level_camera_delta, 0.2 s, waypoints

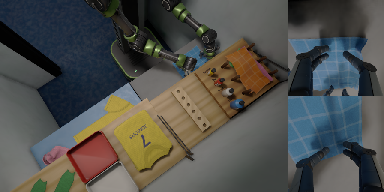R 294 1364 439, 21 96 -17, 41 -25 -88, 35, tips 0 -26 145, 12 26 147, -12 25 147. L 442 1364 534, 1 100 -1, 43 -1 -90, 35, tips 0 26 145, 12 -26 147, -12 -26 147. Base. Camera 1376, 0 98 19, 100 0 0

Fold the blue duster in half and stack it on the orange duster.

R507509497513500516501t500499500i500500500m500501499 L500509501500500501501t500501500i500499499m500500500 B500500500
